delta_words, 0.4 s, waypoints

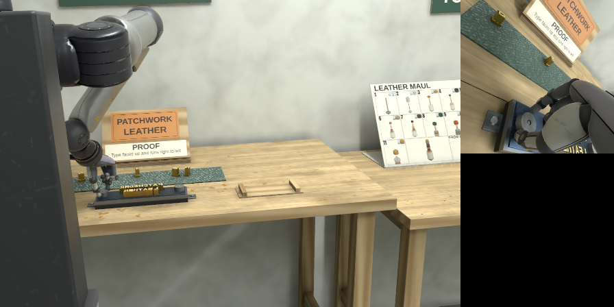R -333 399 1084, 2 100 7, 29 -7 96, 17, tips 13 18 104, 13 60 105, 5 37 62, -9 34 55. Base. Camera 435, -1 28 96, 100 3 0

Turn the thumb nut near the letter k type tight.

R right 1 down 1 near 1 ccw 20 close 1t500501500i500500500m499500500r500500500 B500500500
